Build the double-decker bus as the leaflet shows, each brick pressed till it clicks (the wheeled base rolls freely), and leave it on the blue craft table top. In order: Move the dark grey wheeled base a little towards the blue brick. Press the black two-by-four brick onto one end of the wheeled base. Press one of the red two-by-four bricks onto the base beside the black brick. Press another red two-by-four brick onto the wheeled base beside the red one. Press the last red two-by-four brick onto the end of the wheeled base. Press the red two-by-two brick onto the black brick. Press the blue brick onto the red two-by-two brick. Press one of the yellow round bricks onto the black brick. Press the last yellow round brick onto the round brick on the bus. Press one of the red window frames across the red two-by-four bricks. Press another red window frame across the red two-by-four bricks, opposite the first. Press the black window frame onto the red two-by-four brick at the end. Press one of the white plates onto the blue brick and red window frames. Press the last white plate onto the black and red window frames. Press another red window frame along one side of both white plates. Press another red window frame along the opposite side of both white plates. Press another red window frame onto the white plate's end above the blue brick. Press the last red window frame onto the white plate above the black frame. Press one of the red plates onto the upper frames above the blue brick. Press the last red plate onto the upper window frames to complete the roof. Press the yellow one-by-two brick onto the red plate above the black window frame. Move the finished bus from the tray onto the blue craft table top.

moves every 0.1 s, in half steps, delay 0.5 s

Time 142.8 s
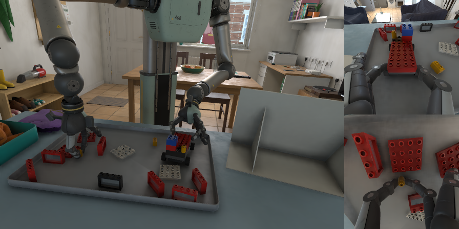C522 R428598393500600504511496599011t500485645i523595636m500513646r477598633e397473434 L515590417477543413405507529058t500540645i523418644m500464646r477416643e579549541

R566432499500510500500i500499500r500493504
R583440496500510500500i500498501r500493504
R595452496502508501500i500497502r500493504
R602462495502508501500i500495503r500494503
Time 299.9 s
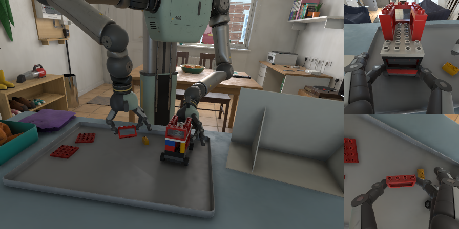C522 R463585415504598521595490528058t500461645i523577645m500536646r477578645e404476427 L514591416479543412404507526058t500540645i523423645m500464647r477422645e576550540

R489500499526524498500
R489500499524524497500
R489502499525526495500
R490504502525526495500
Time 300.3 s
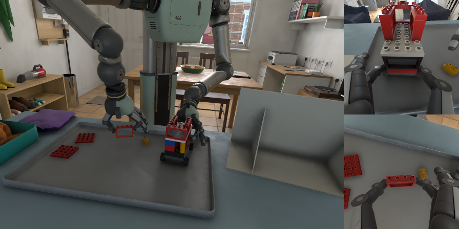C522 R461585414508592538599488508058t500461645i523577645m500536646r477578645e407477425 L514591416479543412404507526058t500540645i523423645m500464647r477422645e576550540

R488504501523526494500
R490506502523524492500
R490506502523524490500e526518489
R492508503523526490500e527518487
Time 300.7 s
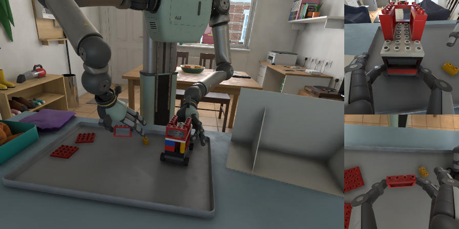C522 R458585414518583553598487487058t500461645i523577645m500536646r477578645e410480424 L514591416479543412404507526058t500540645i523423645m500464647r477422645e576550540

R493508501522526489500e529522488
R493508501519524490500
R495510502513516493500
R495512504506508497500
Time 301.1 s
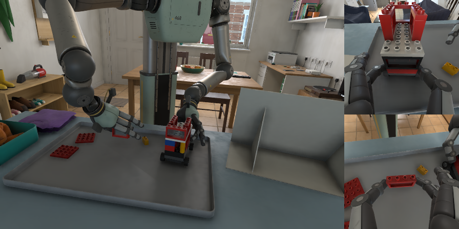C522 R456587414533571562593486466058t500461645i523577645m500536646r477578645e414484422 L514591416479543412404507526058t500540645i523423645m500464647r477422645e576550540

R498510504
R498510504
R501506503
hold
